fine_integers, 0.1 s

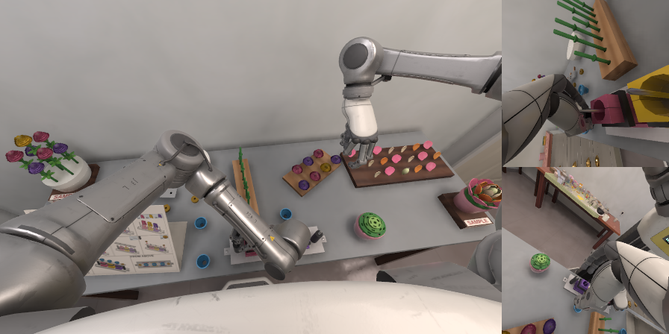R 452 -322 341, 0 0 -100, -100 -1 0, 58, tips 13 14 134, 26 88 136, 7 88 135, -11 44 71. L 303 16 82, -28 51 -82, -87 -50 -1, 8, tips 16 -34 133, 17 -69 135, 7 -48 68, -12 -46 60. Base. Head -6 55. Camera 128 -11 785, 56 -6 -82, -11 -99 0
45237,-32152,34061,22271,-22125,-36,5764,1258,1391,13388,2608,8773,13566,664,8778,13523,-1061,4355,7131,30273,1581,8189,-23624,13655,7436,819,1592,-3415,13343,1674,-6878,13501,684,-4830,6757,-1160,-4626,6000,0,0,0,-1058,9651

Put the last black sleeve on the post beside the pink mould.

45222,-32158,34064,22263,-22118,-20,5813,1195,1323,13391,2606,8791,13567,660,8776,13522,-1061,4355,7141,30261,1538,8152,-23660,13689,7378,0,1388,-4208,13169,1866,-5978,13301,682,-4833,6754,-1162,-4628,5994,-4,5,4,-1052,9651
